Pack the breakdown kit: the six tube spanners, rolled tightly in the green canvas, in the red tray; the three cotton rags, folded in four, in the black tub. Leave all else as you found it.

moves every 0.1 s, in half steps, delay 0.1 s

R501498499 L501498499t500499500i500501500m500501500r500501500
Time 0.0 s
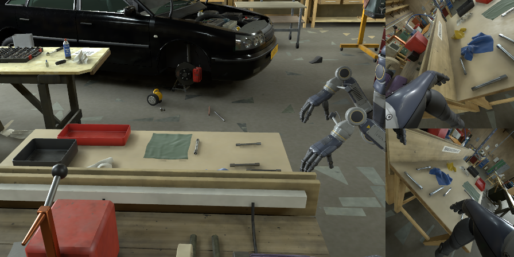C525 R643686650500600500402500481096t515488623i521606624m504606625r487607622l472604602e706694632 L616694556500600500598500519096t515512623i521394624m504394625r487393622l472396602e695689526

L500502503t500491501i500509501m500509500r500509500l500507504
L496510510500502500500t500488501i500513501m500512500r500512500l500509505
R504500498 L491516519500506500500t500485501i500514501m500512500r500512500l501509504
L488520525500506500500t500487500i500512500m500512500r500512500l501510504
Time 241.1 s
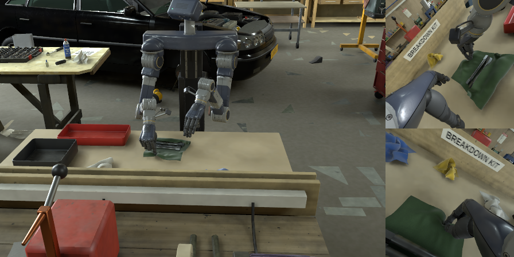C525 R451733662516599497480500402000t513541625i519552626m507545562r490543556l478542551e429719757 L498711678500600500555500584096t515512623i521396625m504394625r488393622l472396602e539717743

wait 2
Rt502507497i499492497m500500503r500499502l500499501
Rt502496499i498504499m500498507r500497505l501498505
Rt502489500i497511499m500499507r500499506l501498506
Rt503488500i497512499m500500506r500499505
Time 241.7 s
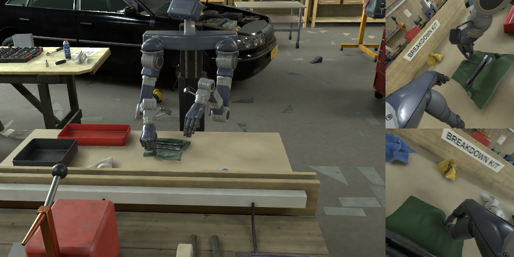C525 R451733662516599497480500402000t514537624i517556625m507543569r490541560l479540555e429719757 L498711678500600500555500584096t515512623i521396625m504394625r488393622l472396602e539717743

Rm500500506
Rt500497500m500499503r500500502l500500502
Ri500501500m499500502r500500502
Rr500500502l500500502
Rr500500502
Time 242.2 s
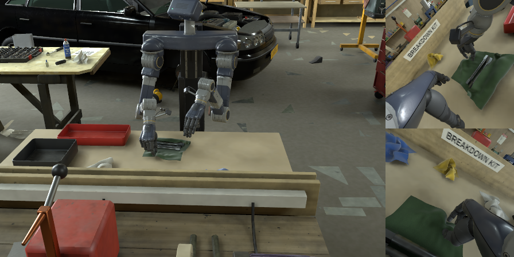C525 R451733662516599497480500402010t515529624i515565625m506543574r490541565l478540559e429719757 L498711678500600500555500584096t515512623i521396625m504394625r488393622l472396602e539717743

hold
Rr500499501l500499501
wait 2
R499486499l501500500
R496474499e482492481
R490466499500494500500
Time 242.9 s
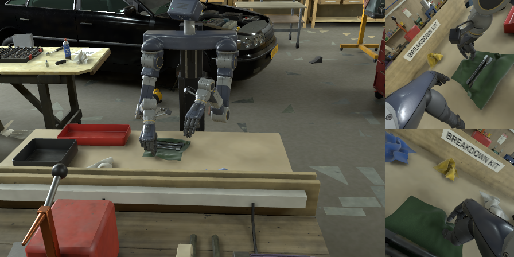C525 R451731662516599496480500402010t515529624i516565625m506543574r490540566l479539560e427718755 L498711678500600500555500584096t515512623i521396625m504394625r488393622l472396602e539718743

R480464498500488503500
R472468501499478504500
R466476504497472506500
R465480506499468507500
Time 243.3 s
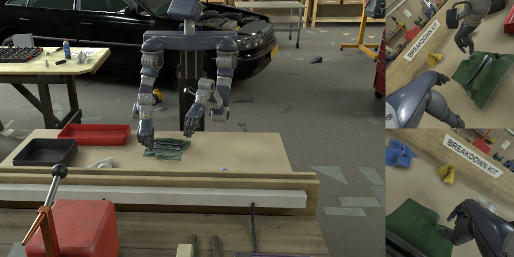C525 R446724661514599498493499400010t515529624i516565625m506543574r490540566l479539560e423716752 L498711678500600500555501584096t515512623i521396625m504394625r488393622l472396602e539718743

R463482507499466507500
R462482506497466506500
R462482506499468507500
R462480506499468507500
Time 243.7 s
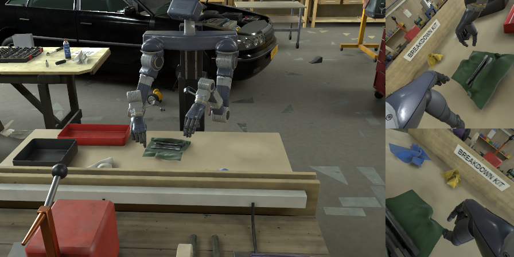C525 R438721662510600499518498402010t515529624i516565625m506543574r490540566l479539560e417713751 L498711678500600500555501584096t515512623i521396625m504394625r488393622l472396602e539718743

R462480506499466507500
R462482506499466507500
R462482506497468506500
R465482506499470504500
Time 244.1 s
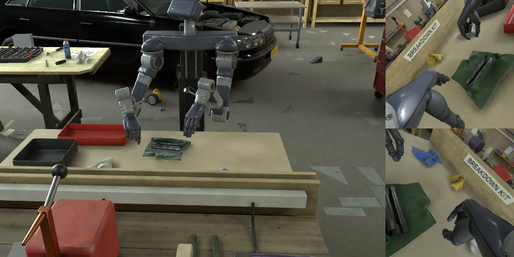C525 R429717663504600500542498409010t515529624i516565625m506543574r490540566l479539560e411709748 L498711678500600500555500584096t515512623i521396625m504394625r488393622l472396602e539718743

R470484505500472506500
R478488504500480506500
R485492505500486503500
R494494503
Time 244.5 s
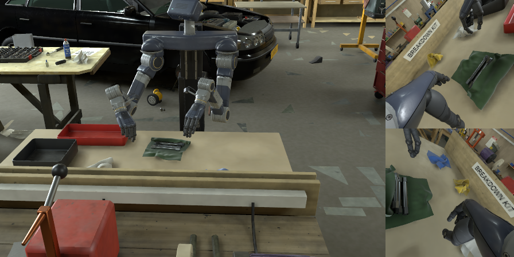C525 R422714664500600500558500418010t515529624i516565625m506543574r490540566l479539560e406706746 L498711678500600500555500584096t515512623i521396625m504394625r488393622l472396602e539718743

hold
hold
hold
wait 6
L500498503
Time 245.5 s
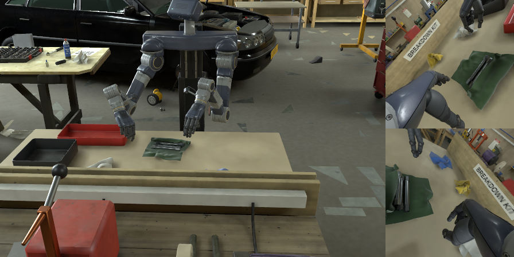C525 R422714664500600500559500419010t515529624i516565625m506543574r490540566l479539560e406706746 L498711678500600500555500584096t515512623i521396625m504394625r488393622l472396602e539718743

L493500505500498500500
L483502506500496500500
L475504509500492500500
L469506510499488499500
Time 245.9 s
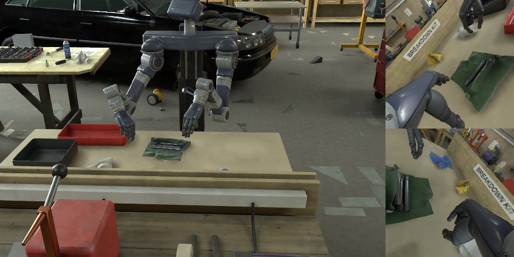C525 R422714664500600500559500419010t515529624i516565625m506543574r490540566l479539560e406706746 L495712679500600500552500586096t515512623i521396625m504394625r488393622l472396602e538718743

L468506508500488500500
L469506510500490500500
L468506511500490500500
L468506511500488500500
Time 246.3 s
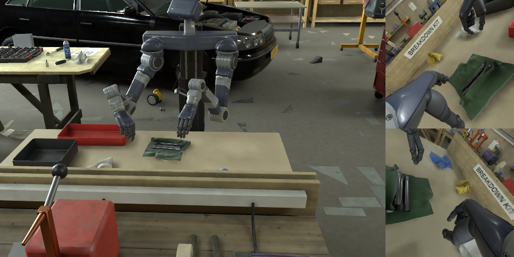C525 R422714664500600500559500419010t515529624i516565625m506543574r490540566l479539560e406706746 L487713681500600500544500590096t515512623i521396625m504394625r488393622l472396602e536717744

L466506510500488500500
L468506508500488500500
L469506510499488501500
L468504511499490501500
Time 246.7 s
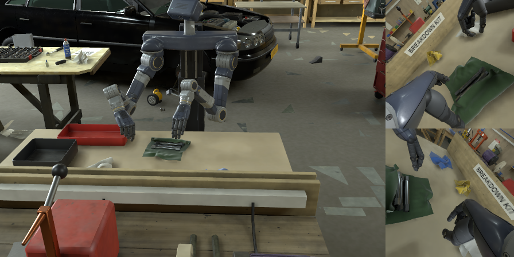C525 R422714664500600500559500419010t515529624i516565625m506543574r490540566l479539560e406706746 L480715683500600500535500594096t515512623i521396625m504394625r488393622l472396602e533717743

L468506511500490500500
L469508510500488500500
L471512511500490500500
L472514510499490501500
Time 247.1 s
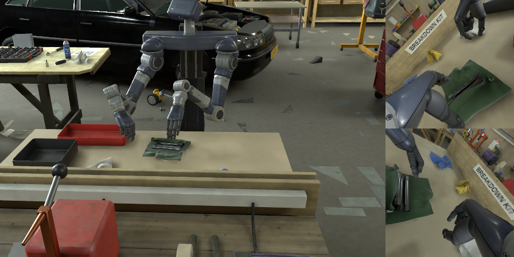C525 R422714664500600500559500419010t515529624i516565625m506543574r490540566l479539560e406706746 L472717685501600500528500596096t515512623i521396625m504394625r488393622l472396602e530716743

L475520509499492501500
L479524511497494500500
L485528511497494500500
L490530507
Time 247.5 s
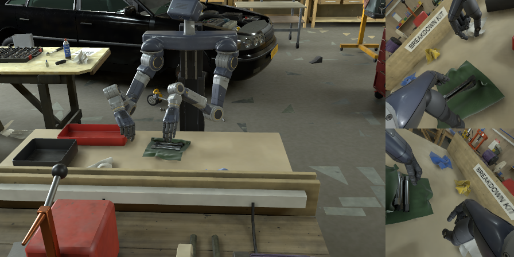C525 R422714664500600500559500419010t515529624i516565625m506543574r490540566l479539560e406706746 L467722687500600498522501597096t515512623i521396625m504394625r488393622l472396602e529716745

L496534504499498501500
L500534503
L501532501
L501530501
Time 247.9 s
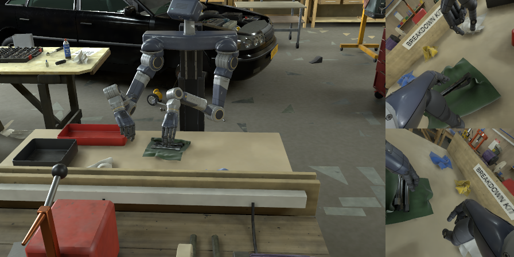C525 R422714664500600500559500419010t515529624i516565625m506543574r490540566l479539560e406706746 L466730687500600498521502598096t515512623i521396625m504394625r488393622l472396602e532718748

L501520501
L501512501
L501506501
L503502503
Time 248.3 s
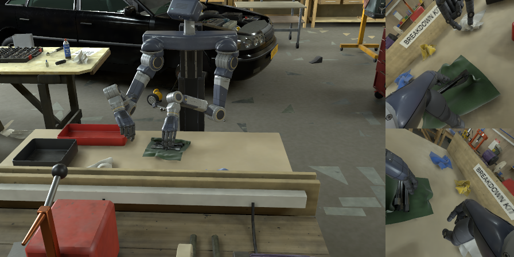C525 R422714664500600500559500419010t515529624i516565625m506543574r490540566l479539560e406706746 L466733687500600498521502598096t515512623i521396625m504394625r488393622l472396602e533718749

hold
hold
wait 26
Lt500491501i500505500m500505500r500505500l500503502
L502498504t500484501i500512500m500512500r500512500l500509505
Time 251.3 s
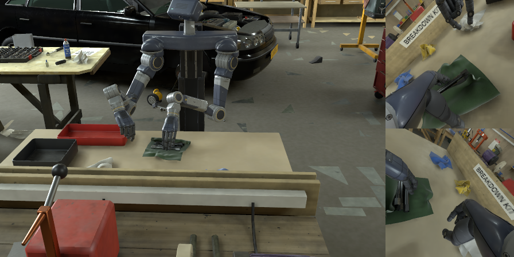C525 R422714664500600500559500419010t515529624i516565625m506543574r490540566l479539560e406706746 L466733687500600498521502598096t515512623i521396625m504394625r488394622l472396602e533718749

L502498507t500485501i500506501m500512500r500511500
L503500508t500488500i500495498m500512500r500511500l500509504
L505500507t500494500i500492499m500512500r500511500l500509503
L505498507t500498500i500497500m499500500r500502500l500506502
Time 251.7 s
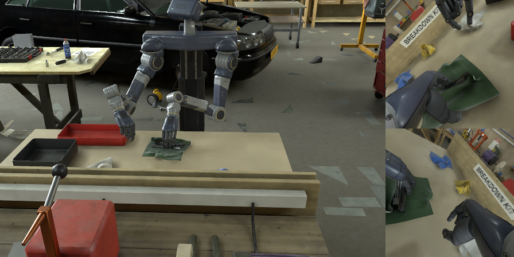C525 R422714664500600500559500419010t515529624i516565625m506543574r490540566l479539560e406706746 L466733688500600498521502598076t516495624i521399625m504407625r488408622l472407608e534719749

L502500507t500493500i500507501m500499500r500500499l500499500
L502500507499500501500t500491500i500510501m500499500r500499500l500497499
L503500506
L503498506t500494500m500503500
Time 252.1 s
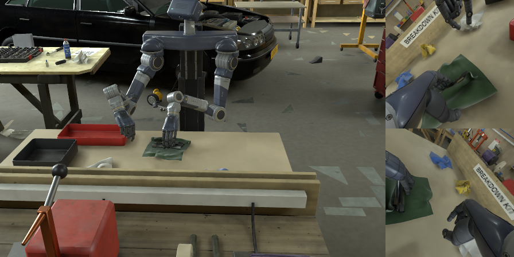C525 R422714664500600500559500419010t515529624i516565625m506543574r490540566l479539560e406706746 L467733689499600497521503598067t516489624i521405626m504407625r488409622l472408608e534719750

L503500508500498500500t500495500i500503500m500504500r500501500l500501500
L503500508
L502498507t500496500i500503500m500504500l500502501
L502498507t500496499i500503500m500504500r500501500l500502501
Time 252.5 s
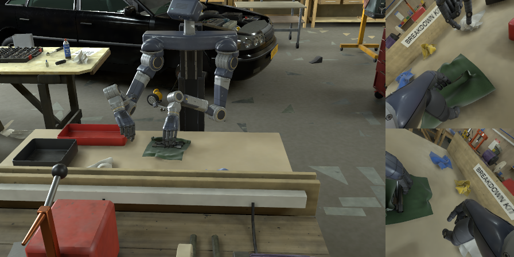C525 R422714664500600500559500419010t515529624i516565625m506543574r490540566l479539560e406706746 L467733690499600497520503598062t516485625i521407626m504408625r488410622l472409608e534719751

L502500507t500496499m500504500
L503500506t500496499i500503500m500504500l501502500
L503498506t500496500i500503500m500505500r500501500l500502500
L503498506i500503500l500502500
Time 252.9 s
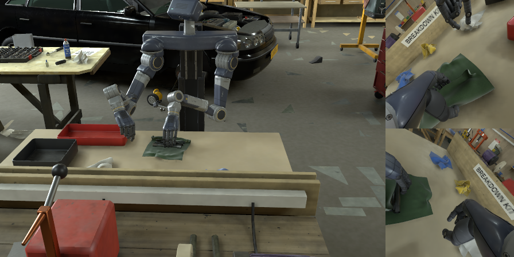C525 R422714664500600500559500419010t515529624i516565625m506543574r490540566l479539560e406706746 L467733691499600497520503598057t516483624i521410626m504411625r488411622l473412609e535719751

Lt500497500i500503500m500504500l500502500
L502500504t499510501i500507500m500506500r500505500l500501500
Lt499511501i500508500m500507500
Lt499510500i500508500
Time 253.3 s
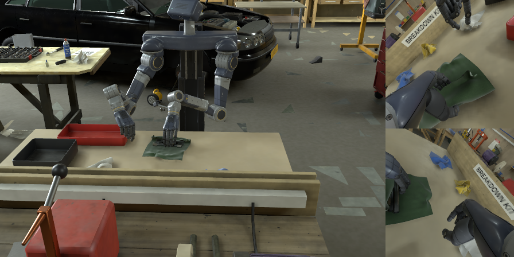C525 R422714664500600500559500419010t515529624i516565625m506543574r490540566l479539560e406706746 L467733691499600497520503598058t515488625i521414626m504414625r488414622l473414609e535719751

Lt500505499i500506499m500504499
Lt500500499
Lt500497500m500499500
Lt500496500i500501500
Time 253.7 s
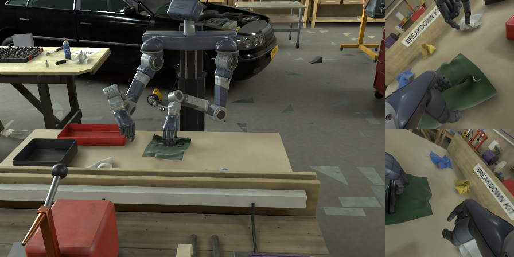C525 R422714664500600500559500419010t515529624i516565625m506543574r490540566l479539560e406706746 L467733691499600497520503598059t515494624i521420625m504419625r488416622l472414609e535719751

Lt500496500i500500501
Lt500496500m500499500
Lt500496500i500501500
Lt501495500i500501499
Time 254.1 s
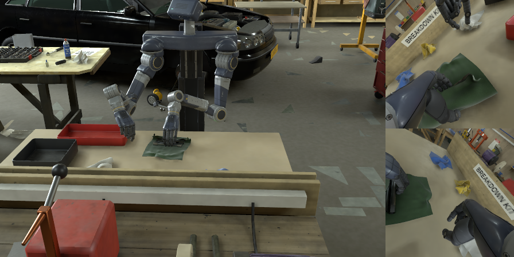C525 R422714664500600500559500419010t515529624i516565625m506543574r490540566l479539560e406706746 L467733691499600497520503598059t515492624i521418626m504417625r488416622l472414609e535719751

hold
Li500501500
Lt500495500
hold
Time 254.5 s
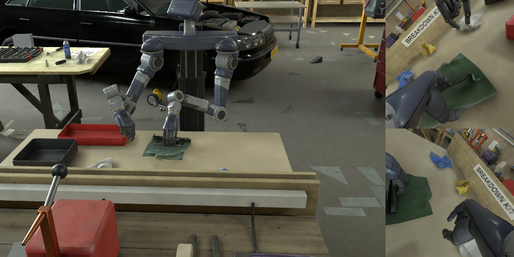C525 R422714664500600500559500419010t515529624i516565625m506543574r490540566l479539560e406706746 L467733691499600497520503598059t515491624i521417625m504417625r488416622l472414609e535719751

hold
R504502504497494497500 Lt500493500i500501500m500504500r500504500l500504500
R507504510493488493500 Lt500495500i500503500m500501500r500506500l500506500
R510506512491484489500 Lt500491500i500505500m500502500
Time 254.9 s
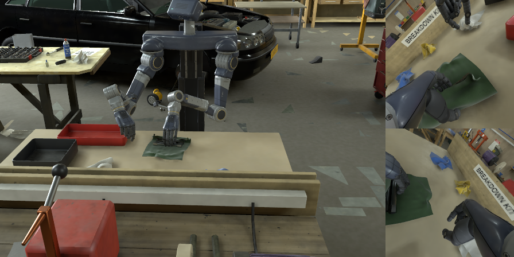C525 R422714664502600499562498421010t515529624i516565625m506543574r490540566l479539560e407707747 L467733691499600497520503598058t515490624i521417625m504417625r488418622l473417609e535719751

R513510512492480488500 Lt500490500i500506500r500501500
R513510512491480486500 L503500503m500502500r500501500
R515510514491480486500
R515510514491478486500 L503500503t500490499
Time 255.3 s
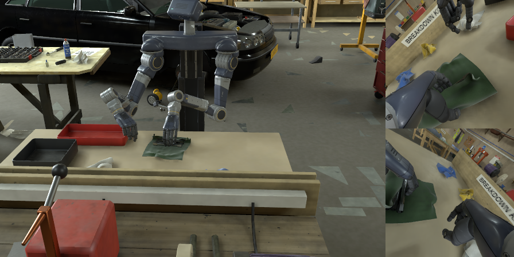C525 R425716667512599493572486431010t515529624i516565625m506543574r490540566l479539560e409709750 L467733691499600497521503598057t515489625i521417625m504417625r488419622l472420609e535719751

R515510514491478486500
R512510514491480486500 L502500504m500503500l500501500
R512510514491480486500
R513512512492478485500
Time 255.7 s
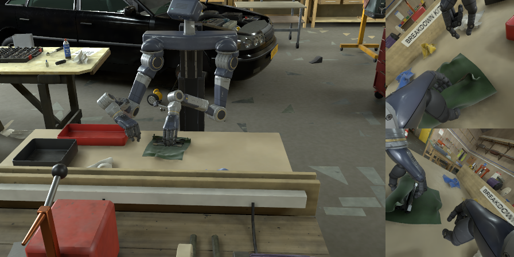C525 R428719669524596489579474445010t515529624i516565625m506543574r490540566l479539560e410711752 L467733692499600497520503598056t515489624i521417625m504417626r488419622l472421609e535719751

R515512514492478485500 Lm500503499
R515510514491478486500 L503500503
R513510512489480485500e496498502
R513510512491480486500 L502500504
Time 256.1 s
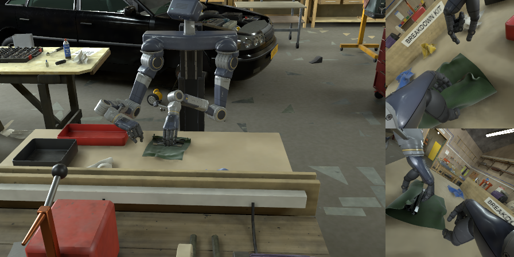C525 R431721671537592488584462461010t515529624i516565625m506543574r490540566l479539560e411711752 L467733692499600497521503598056t515488624i521417625m504417625r488419622l472421609e535719752

R513510512491480486500 L502500504
R515510511491480486500
R512508511492482488500 L503500503
R509506508494486492500
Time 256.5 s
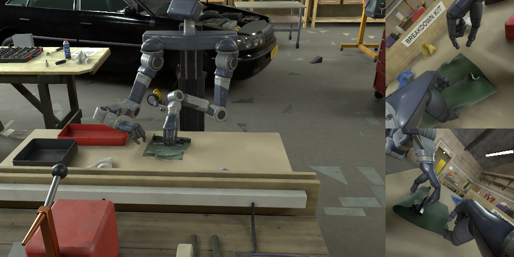C525 R434724674548587488584450477010t515529624i516565625m506543574r490540566l479539560e411711751 L467733692499600497520503598056t515488624i521417625m504417625r488419622l472421609e535719752

R507504507496490496500
hold
hold
R503498503500500500500
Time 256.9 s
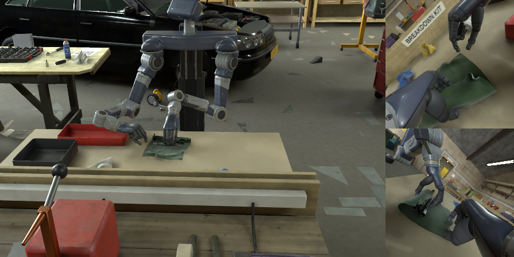C525 R435725675552585489583447483010t515529624i516565625m506543574r490540566l479539560e411710751 L467733692499600497521503598056t515488624i521417625m504417625r488419622l472421609e535719752

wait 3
Lt500492500i500505500m500502500r500500499l500499500
Lt500500501i500498500m500497500r500495500l500492500
Lt500509500i500491500m500491500r500490500l500488499
Lt500512500i500490500m500490500r500488500l501488498
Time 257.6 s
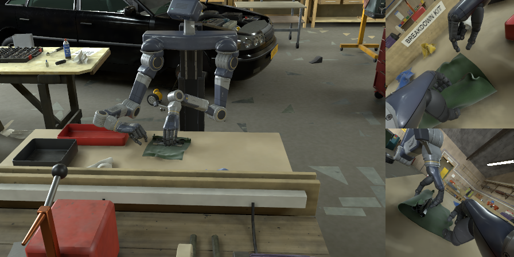C525 R435725675552585489583447483010t515529624i516565625m506543574r490540566l479539560e411711751 L467733692499600497521503598062t515491625i521414626m504413625r488413622l472413609e535719752

L501498501500500500500t500511499i500492500
Lt500505500l500496499
Ll499497499
hold
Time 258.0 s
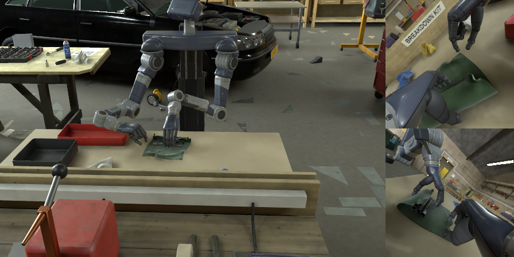C525 R435725675552585489583447483010t515529624i516565625m506543574r490540566l479539560e411711751 L467733692500600497521503598080t515501625i521406626m504406625r488405621l472405607e535719752

hold
hold
hold
hold
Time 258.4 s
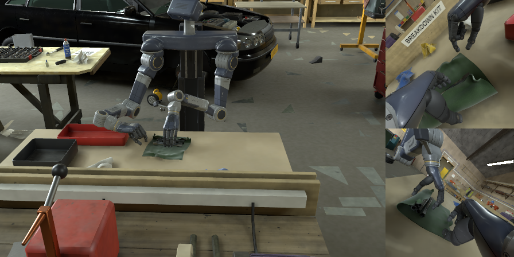C525 R435725675552585489583447483010t515529624i516565625m506543574r490540566l479539560e411711751 L467733692499600497521503598079t515501625i521406626m504406625r488405621l472404607e535719752

hold
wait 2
L503492503
L503482503
L501474501
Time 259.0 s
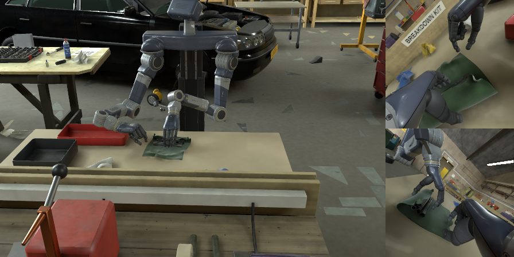C525 R435725675552585489583447483010t515529624i516565625m506543574r490540566l479539560e411711751 L467732692500600497521503598079t515501625i521406626m504406625r488405621l472404607e535719751

L501468501
L501466501
L500466503
L502466504
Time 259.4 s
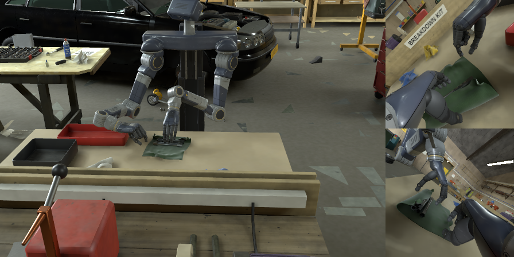C525 R435725675552585489583447483010t515529624i516565625m506543574r490540566l479539560e411711751 L467726692499600497520503598079t515501625i521406626m504406625r488405621l472404607e532718748

L503468503
L501470501
L501472501
L503478503
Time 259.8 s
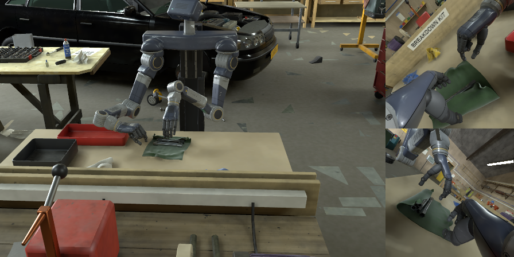C525 R435725675552585489583447483010t515529624i516565625m506543574r490540566l479539560e411711751 L467719692499600497521503598079t515501625i521406626m504406625r488405621l472404607e529716746

L501486501
L501492501
hold
hold
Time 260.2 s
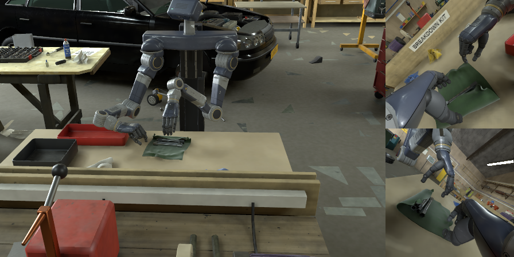C525 R435725675552585489583447483010t515529624i516565625m506543574r490540566l479539560e411711751 L467716692500600497521503598079t515501625i521406626m504406625r488405621l472404607e528716745

hold
Li499499500
Lt500503500i498496500m500514497r500507500l500502501
Lt500507499i496493499m501536483r500533491l502520504
Lt500509499i495491499m502546460r502551468l506548493
Lt500508498i496493498m502532456r502542451l507554466
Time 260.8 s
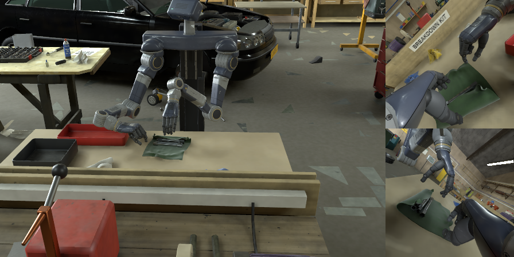C525 R435725675552585489583447483010t515529624i516565625m506543574r490540566l479539560e411711751 L467716692499600497521503598073t515506624i518400625m504434614r487429617l473418610e528716745

Lt500505499i498496499m501513473r502518459l504532453
Lr501503478l501508465
Lm500501495l499497486
Lr500501497l501500496
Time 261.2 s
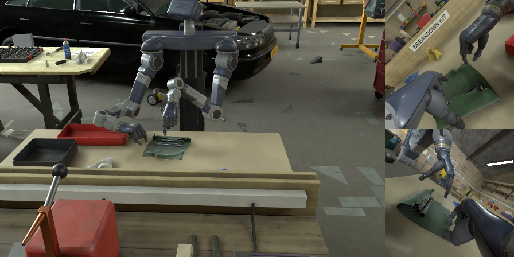C525 R435725675552585489583447483010t515529624i516565625m506543574r490540566l479539560e411711751 L467716692499600497520503598071t515512623i515394624m506457579r490459569l478462564e528716745

Rt500497500i500503500 Lt500498501i500505502r500500498l501500497
R503498500500500503500 L504500496500506500500t500490502i500515502
R503498497502500504500 L508500486500514500500t500488501i500516501
R504498493503500508500 L512500478500524500500t500487501i500512500l500500499
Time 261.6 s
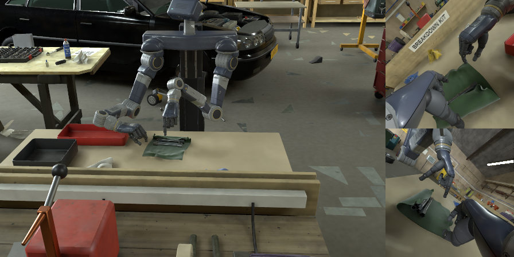C525 R435725674551586489584448483013t515527624i516567625m506544574r490540566l479539560e411710750 L468716691500600497524503597061t515507624i515405626m506457575r490460566l479461560e529716745

R505496491503500511500 L514500473500530500500i499510500
R505494491502500513500 L514500470500532500500i499512500
R504496493502500513500 L513500468501534501500t500497498i500511500
R504496493502500513500 L513500468503534500500t500493499i500512500
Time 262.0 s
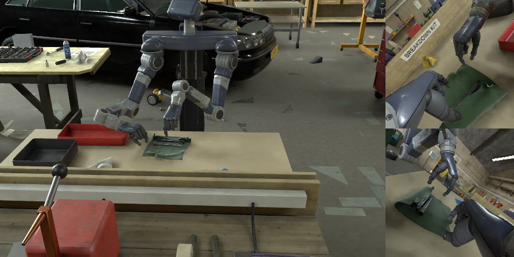C525 R436724672543590491588456482014t515526624i516567625m506544574r490540566l479539560e409709748 L470717685499600498545502589042t515496625i515420626m506457575r490460566l479461560e532716743

R505496491502500513500 L513500468501534499500t500490500i500511500
R505496491502500513500 L513500468500534500500t500489500i500506500
R504498493502500513500 L514502470500532500500t500489500i500504500
R507496493502500513500 L514502470500532500500t500490500
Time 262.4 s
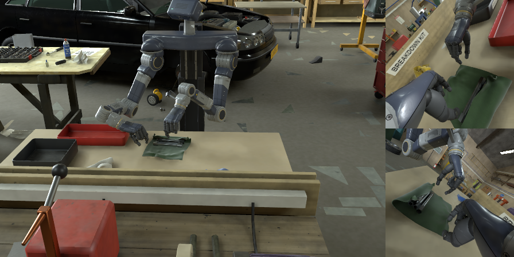C525 R436724670535593493592464481014t515526624i516567625m506544574r490540566l479539560e408707746 L473717678500600499566500575025t515485625i515431626m506457574r490460566l479461560e533715738

R507496493502500513500 L513500468500534500500t500501500i500503500
R508498491503500511500 L513502468501534501500t500497499i501507498m500499499r500500499l500500499
R508500491503500511500 L513504471501532501500t500495500i500501500m500499500r500501500l500499500
R510498493503500511500 L512506475500532500500t500495500r500500501
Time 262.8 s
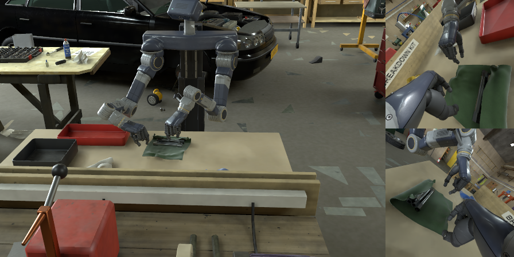C525 R437724668526596495594473480014t515526624i516567625m506544574r490540566l479539560e408705743 L475718670500600500583500556018t515479624i516436625m506457574r490460566l479461559e534712732

R508498494502500510500 L509506478500534500500t500499500i499497500r500500501
R508498494502500510500 L508506477499534501500t500498500
R511498494500500511500 L508506477499532501500l500501500
R512500492500500511500 L508508477500532500500
